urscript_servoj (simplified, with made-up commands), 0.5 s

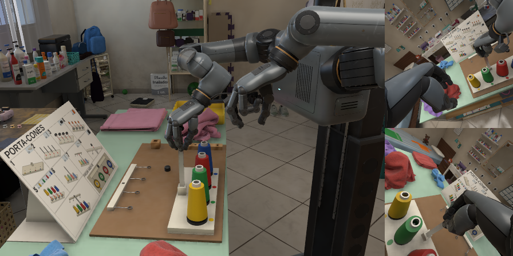R joints 67 51 -60 120 -137 84 -107, 491 -8 193, 11 0 -99, 99 12 10, 1, tips 17 36 123, 24 51 124, 6 58 125, -14 43 56. L joints 89 123 -71 139 -77 58 -154, 391 219 340, 0 0 -100, -97 24 0, 34, tips 17 -21 124, 26 -72 124, 6 -73 125, -13 -40 66. Torso joints 667. Camera 749 888 623, -29 -88 -37, -95 32 -3
right: servoj([1.1694, 0.8902, -1.0507, 2.1015, -2.3980, 1.4745, -1.8650])
right: rq_move(251)
right: set_thumb([0.017, 0.036, 0.123])
right: set_index([0.024, 0.051, 0.124])
right: set_middle([0.006, 0.058, 0.125])
right: set_ring([-0.014, 0.043, 0.056])
left: servoj([1.5602, 2.1544, -1.2348, 2.4217, -1.3373, 1.0138, -2.6890])
left: rq_move(164)
left: set_thumb([0.017, -0.021, 0.124])
left: set_index([0.026, -0.072, 0.124])
left: set_middle([0.006, -0.073, 0.125])
left: set_ring([-0.013, -0.040, 0.066])
set_torso([0.667])

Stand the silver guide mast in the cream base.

right: servoj([1.1582, 0.8910, -1.0608, 2.1013, -2.4118, 1.4614, -1.8603])
right: rq_move(255)
right: set_thumb([0.018, 0.050, 0.118])
right: set_index([0.024, 0.049, 0.123])
right: set_middle([0.006, 0.044, 0.117])
right: set_ring([-0.013, 0.043, 0.056])
left: servoj([1.5603, 2.1539, -1.2344, 2.4218, -1.3376, 1.0141, -2.6881])
left: set_ring([-0.013, -0.041, 0.066])
